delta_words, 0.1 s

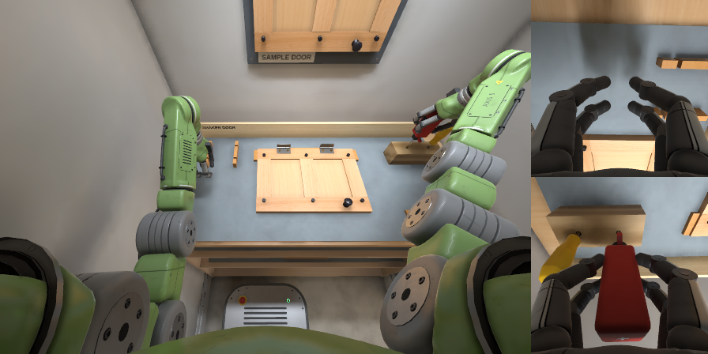R 581 490 549, 0 95 31, -100 0 -1, 35, tips 19 -24 146, 18 27 146, -18 26 146, -18 -25 146. L -221 586 428, 0 100 0, 0 0 100, 22, tips 19 19 146, 18 -19 147, -18 -20 147, -18 20 146. Base. Head 0 56. Camera 689, 0 83 56, 100 0 0

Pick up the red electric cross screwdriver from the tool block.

R left 7 up 36 near 1 close 15t500533484i500454475m500455475r500544476 L right 0 open 1t500500500i500500501m500500500r500500500 B500500500
